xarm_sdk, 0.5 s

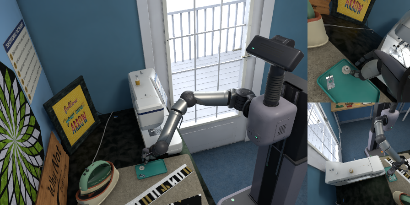R 622 -265 61, 37 0 -93, 2 -100 0, 9, tips 12 24 105, 13 54 105, 5 36 62, -8 34 56. Base. Camera 837 703 1127, -26 -78 -57, -92 37 -10
arm.set_servo_cartesian([622.3, -264.8, 60.7, 179.7, -21.8, 1.2])
arm.set_gripper_position(97)
arm.move_thumb(12.5, 23.5, 104.5)
arm.move_index(12.8, 54.5, 105.3)
arm.move_middle(5.5, 36.2, 62.4)
arm.move_ring(-8.2, 33.9, 55.7)
base.move(0.0, 0.0, 0.0)

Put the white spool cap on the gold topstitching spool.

arm.set_servo_cartesian([641.0, -263.9, 30.6, 180.1, -22.1, 1.0])
arm.set_gripper_position(95)
arm.move_thumb(12.1, 24.0, 105.0)
arm.move_index(12.2, 54.8, 105.7)
arm.move_middle(5.4, 36.4, 62.6)
arm.move_ring(-8.2, 33.9, 55.8)
